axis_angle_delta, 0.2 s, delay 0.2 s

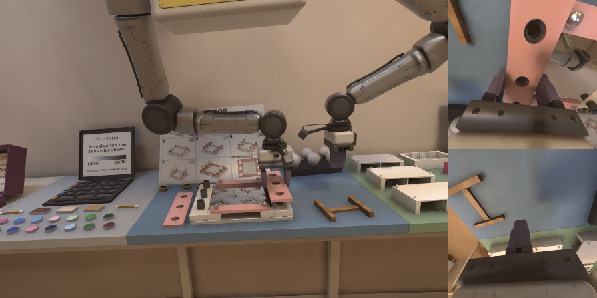R 147 -292 98, 0 1 -100, 100 0 0, 0. L 104 -100 67, 0 0 -100, -1 100 0, 54. Base. Camera -645 -13 361, 97 7 -24, 6 -100 -8

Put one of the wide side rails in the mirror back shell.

right position: 0.0 0.0 0.0
left position: 0.0 0.0 -0.4; gripper: 4.4
base: 0.0 0.0 0.0
